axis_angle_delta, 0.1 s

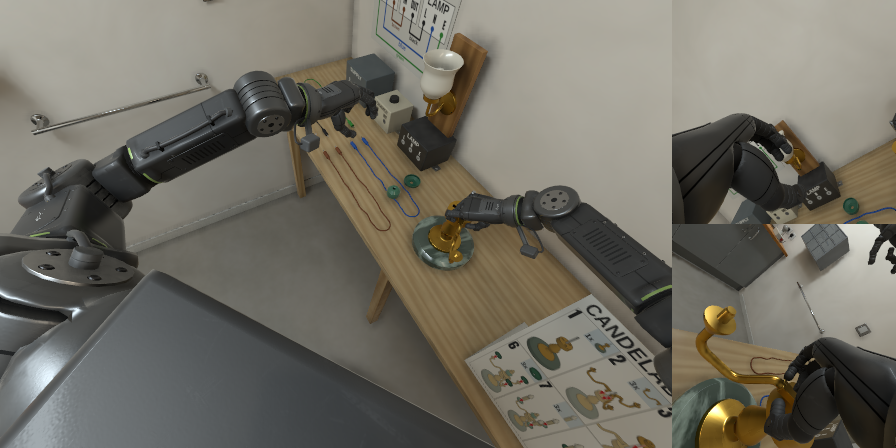R 579 -72 961, 21 20 -96, -9 98 18, 13, tips 14 21 91, 14 58 91, 6 36 61, -9 32 58, -18 33 51. L 550 187 1181, 43 -32 -85, -76 38 -53, 36, tips 13 -15 104, 20 -64 105, 5 -63 105, -8 -34 55, -18 -33 50. Base. Head 26 57. Camera 116 31 1540, 49 23 -84, 43 -90 0

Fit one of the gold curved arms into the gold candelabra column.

right position: -0.3 -0.4 2.0; rotation: -0.11 0.99 -0.10 0.4; thumb: 0.0 0.0 0.0; index: 0.0 0.1 0.1; middle: 0.0 0.0 0.0; ring: 0.0 0.1 -0.3; little: -0.1 0.0 0.2
left position: 0.1 0.0 0.0; gripper: 3.6; thumb: 0.0 0.1 0.0; index: 0.0 -0.1 0.0; middle: 0.0 0.0 0.0; ring: 0.0 0.0 0.0; little: -0.1 0.0 -0.1
base: 0.0 0.0 0.0
